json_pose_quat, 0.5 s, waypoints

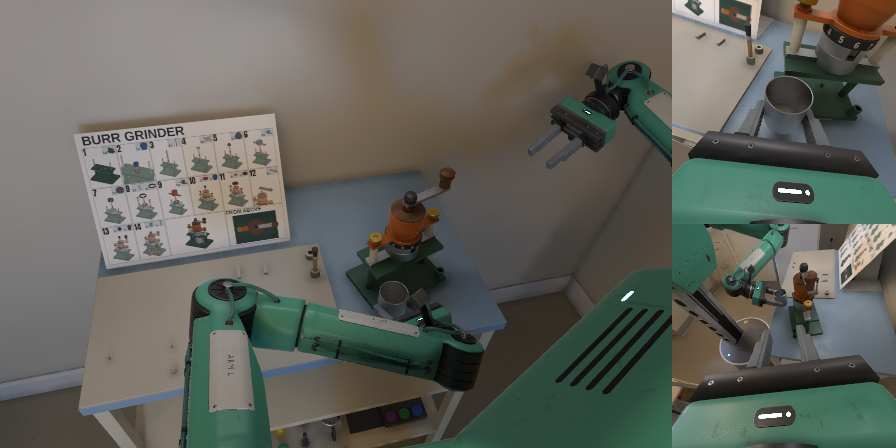R 664 -345 303, -30 83 -48, 94 34 0, 36. L 523 -32 75, 86 20 -46, 23 -97 1, 55. Base. Camera 26 197 841, 69 -15 -71, -18 -98 3
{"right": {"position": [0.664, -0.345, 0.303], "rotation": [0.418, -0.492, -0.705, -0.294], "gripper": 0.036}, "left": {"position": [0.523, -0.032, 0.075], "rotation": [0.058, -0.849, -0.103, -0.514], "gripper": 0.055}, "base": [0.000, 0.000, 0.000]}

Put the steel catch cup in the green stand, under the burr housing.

{"left": {"position": [0.559, -0.109, 0.046], "rotation": [0.058, -0.850, -0.103, -0.514], "gripper": 0.045}}
